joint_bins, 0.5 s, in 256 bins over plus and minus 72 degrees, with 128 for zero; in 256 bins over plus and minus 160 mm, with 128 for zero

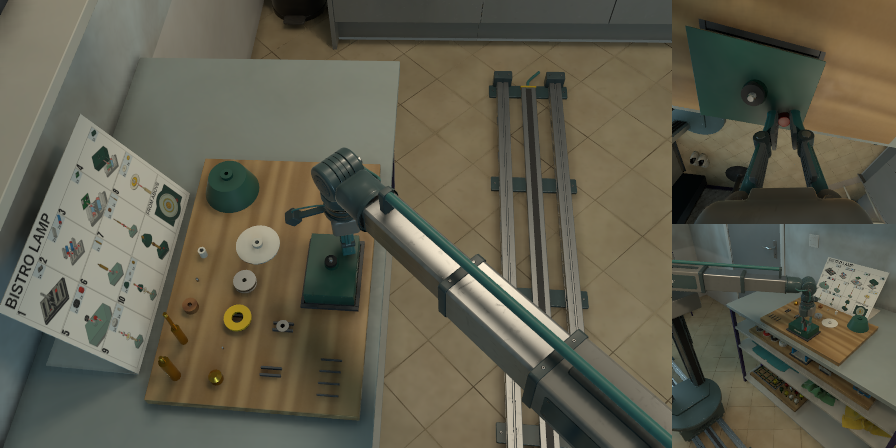R joints -45 85 151 162 0 -85 -61, 594 545 84, 0 0 -100, 96 27 0, 15. Torso joints 707. Base. Camera -57 397 1218, 52 13 -85, 12 -99 -8

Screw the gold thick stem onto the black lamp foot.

128 129 127 127 128 127 128 71 128 128 128 128
